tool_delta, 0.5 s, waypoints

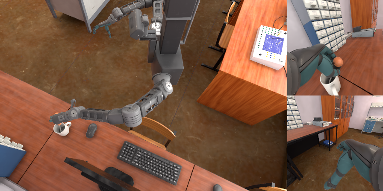R -297 1247 1122, -18 85 -50, -98 -10 17, 96, tips 15 -22 117, 21 116 118, 4 116 120, -12 117 116. L -520 1226 384, -40 89 22, 85 28 44, 27, tips 15 -26 124, 24 -67 125, 7 -68 125, -10 -43 56. Camera 1388, 4 91 41, 100 -4 0

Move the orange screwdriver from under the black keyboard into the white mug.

R500500500t500500500i500500500m500500500r500499500 L500499498500500500499t500501500i500499500m500499500r500500500
